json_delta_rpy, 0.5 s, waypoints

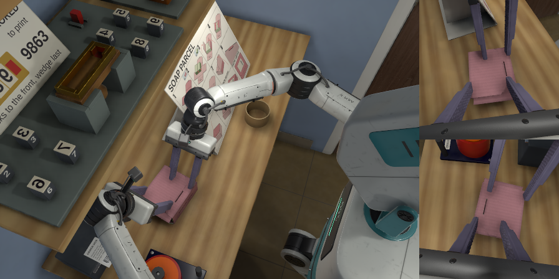R 550 17 61, 2 42 -91, 100 1 3, 50. L 584 104 70, -6 -54 -84, -100 6 3, 77. Base. Camera 262 387 980, 26 -48 -84, -89 -46 -1

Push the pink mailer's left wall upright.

{"right": {"position": {"x": -1.5, "y": -1.9, "z": -11.9}, "rotation": {"roll": -1.0, "pitch": 1.7, "yaw": 0.0}}, "left": {"position": {"x": -4.4, "y": 60.4, "z": -32.1}, "rotation": {"roll": -8.5, "pitch": -1.2, "yaw": -0.2}, "grip": 0.42}}
